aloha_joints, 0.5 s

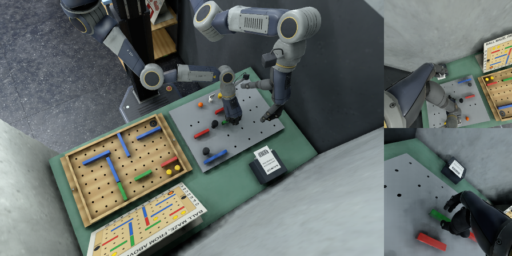R joints -33 60 -51 39 8 -72 70, 549 198 71, 0 0 -100, 100 -3 0, 29, tips 15 25 125, 23 69 126, 6 69 125, -10 40 66, -21 40 60. L joints -16 107 45 26 -44 -105 14, 648 98 464, -30 -29 -91, -93 -13 34, 96, tips 15 12 123, 21 -106 124, 4 -106 125, -13 -107 122, -28 -104 102. Torso joints 620. Base. Camera 808 -269 1035, -29 26 -92, 50 86 8
[-0.281, 1.863, 0.792, 0.458, -0.761, -1.837, 0.236, 1.00, 0.015, 0.012, 0.123, 0.021, -0.106, 0.124, 0.004, -0.106, 0.125, -0.013, -0.107, 0.122, -0.028, -0.104, 0.102, -0.569, 1.046, -0.898, 0.679, 0.135, -1.254, 1.225, 0.30, 0.015, 0.025, 0.125, 0.023, 0.069, 0.126, 0.006, 0.069, 0.125, -0.010, 0.040, 0.066, -0.021, 0.040, 0.060, 0.620, 0.000, 0.000, 0.000]

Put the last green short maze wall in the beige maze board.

[-0.281, 1.863, 0.792, 0.458, -0.761, -1.837, 0.236, 1.00, 0.015, 0.012, 0.123, 0.021, -0.106, 0.124, 0.004, -0.106, 0.125, -0.013, -0.107, 0.122, -0.028, -0.104, 0.102, -0.580, 1.029, -0.899, 0.637, 0.126, -1.204, 1.231, 0.18, 0.015, 0.030, 0.125, 0.023, 0.062, 0.126, 0.006, 0.065, 0.125, -0.010, 0.040, 0.066, -0.021, 0.040, 0.060, 0.620, 0.000, 0.000, 0.000]
